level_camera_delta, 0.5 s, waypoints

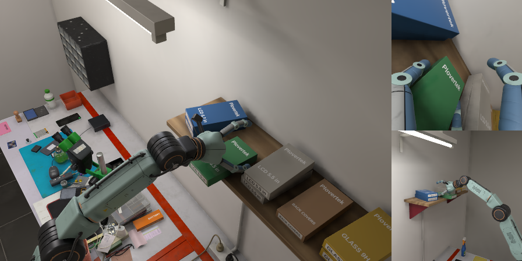R 118 700 720, 75 42 51, 66 -46 -59, 119, tips 0 -65 148, 62 36 147, -57 33 148. Camera 2267, 0 67 75, 100 0 0

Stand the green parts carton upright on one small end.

R500500500500500500478t500512502i500500501m507496501
